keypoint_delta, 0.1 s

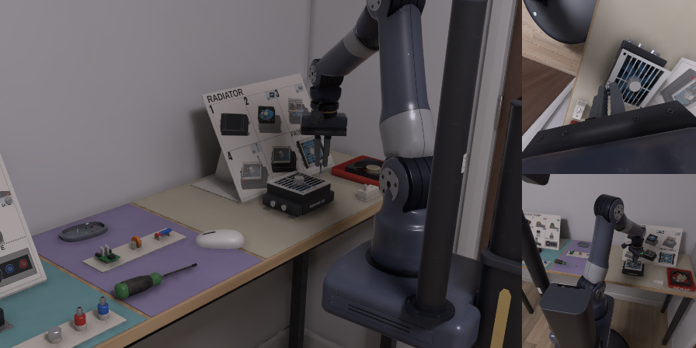R 169 556 1642, 1 100 0, -100 1 1, 8. Base. Camera 692, 1 34 94, 100 -3 0

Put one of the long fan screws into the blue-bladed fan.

R466510472490499504507499495 B500500500
